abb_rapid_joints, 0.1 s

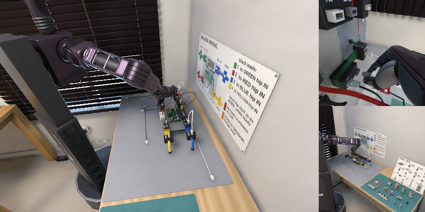R joints 11 83 -57 100 -50 -25 70, 440 -453 125, 56 -57 -60, 72 69 2, 2, tips 13 29 104, 13 49 105, 6 38 52, -8 35 47, -18 35 43. Torso joints 715. Base. Camera -259 -829 646, 64 49 -60, 56 -82 -8
MoveAbsJ [10.8,83.4,-57.1,100.0,-49.8,-24.7,70.3], vmax, fine, tool0;
g_MoveTo 2.0;
Set_thumb [12.6,28.6,104.3];
Set_index [13.3,48.5,105.2];
Set_middle [5.5,37.8,52.5];
Set_ring [-8.2,35.0,47.4];
Set_little [-18.2,34.7,43.4];
Set_torso [714.6];
Set_base [0.0,0.0,0.0];

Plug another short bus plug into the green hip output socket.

MoveAbsJ [10.9,83.0,-57.1,99.6,-49.5,-24.9,70.4], vmax, fine, tool0;
g_MoveTo 0.0;
Set_thumb [15.5,48.8,96.4];
Set_index [17.1,28.8,96.6];
Set_middle [5.5,37.8,52.4];
Set_ring [-8.2,35.1,47.2];
Set_little [-17.9,34.7,43.5];
Set_base [-0.1,0.0,0.0];
